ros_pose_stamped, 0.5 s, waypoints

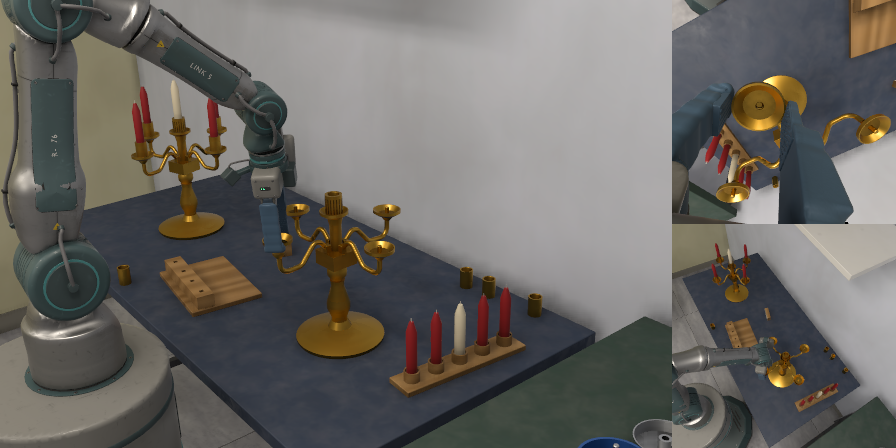R 432 -24 264, 15 11 -98, 69 70 19, 54. Base. Camera -338 -1149 841, 58 72 -39, 77 -64 -5
pose: {position: {x: 0.4318, y: -0.0235, z: 0.2643}, orientation: {x: 0.378, y: 0.921, z: 0.080, w: 0.050}}
gripper: {position: 0.0539}
base: {forward: 0.0000, left: 0.0000, turn_left: 0.000}

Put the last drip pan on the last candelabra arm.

pose: {position: {x: 0.4316, y: -0.0233, z: 0.2527}, orientation: {x: 0.376, y: 0.921, z: 0.078, w: 0.058}}
gripper: {position: 0.0442}
base: {forward: 0.0000, left: -0.0005, turn_left: 0.000}
